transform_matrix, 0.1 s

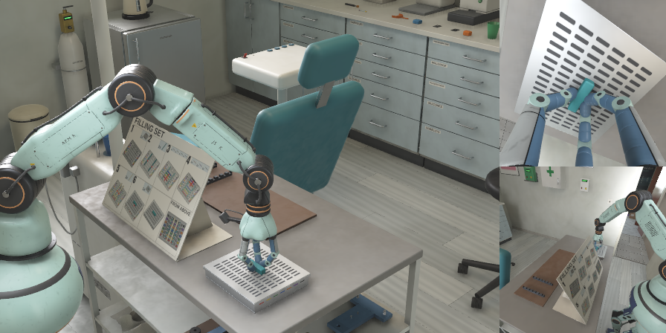R 420 -373 50, -4 0 -100, 100 -1 -4, 9, tips 0 -18 147, 6 8 142, -6 8 143. Base. Camera -466 -1467 1015, 56 70 -44, 77 -63 -3
matrix: 0.007 0.999 -0.044 0.420 1.000 -0.007 0.000 -0.373 0.000 -0.044 -0.999 0.050; gripper: 0.009; thumb: 0.000 -0.018 0.147; index: 0.006 0.008 0.142; middle: -0.006 0.008 0.143
base: 0.000 0.000 0.000

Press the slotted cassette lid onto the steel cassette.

matrix: 0.007 0.999 -0.046 0.420 1.000 -0.007 0.003 -0.373 0.002 -0.046 -0.999 0.041; gripper: 0.000; thumb: 0.000 0.005 0.134; index: -0.009 -0.005 0.130; middle: 0.010 -0.006 0.129
